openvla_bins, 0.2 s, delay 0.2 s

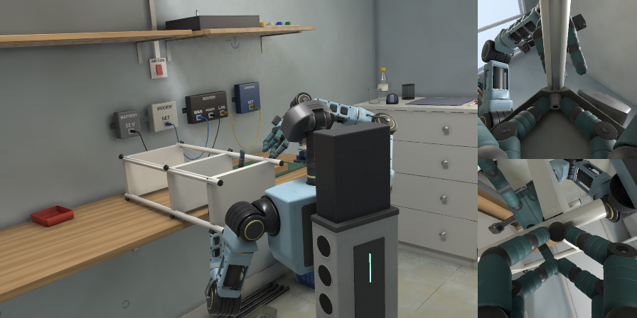R 106 -23 1537, -53 79 -31, 38 -10 -92, 11, tips 18 -14 131, 19 14 131, -19 6 128, -19 -5 128. L 84 23 1542, 66 -75 -4, -60 -50 -62, 112, tips 19 92 115, 19 -92 115, -19 -14 131, -19 10 131. Base. Camera 1346, -8 -97 -23

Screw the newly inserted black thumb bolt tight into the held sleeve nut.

128 128 128 128 128 127 0 128 128 128 128 128 129 128 128 128 128 128 128 128 128 128 128 128 128 255 128 128 128 128 128 128 128 128 128 128 128 128 128 128 128
